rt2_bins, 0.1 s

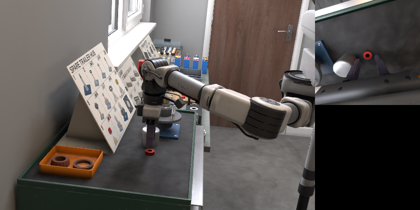R 698 104 51, 0 -1 -100, -1 100 -1, 42. Base. Camera 582 1266 567, 8 -94 -33, -99 -11 7

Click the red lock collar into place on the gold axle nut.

0 128 128 127 128 128 128 158 128 128 128
